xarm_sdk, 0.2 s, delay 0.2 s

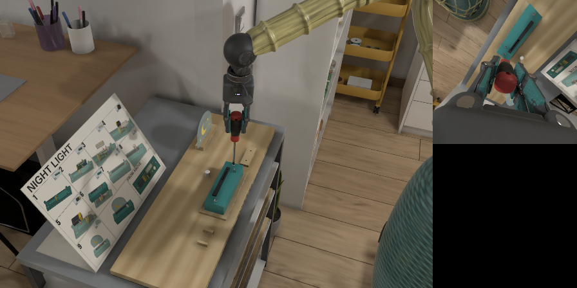R 666 -20 236, 1 2 -100, 85 53 2, 31. Camera 174 845 1026, 41 -63 -66, -84 -54 0
arm.set_servo_cartesian([665.8, -20.1, 235.6, 178.8, -0.5, 121.9])
arm.set_gripper_position(236)

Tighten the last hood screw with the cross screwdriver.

arm.set_servo_cartesian([665.5, -21.0, 241.4, 179.4, -0.7, 143.4])
arm.set_gripper_position(1)
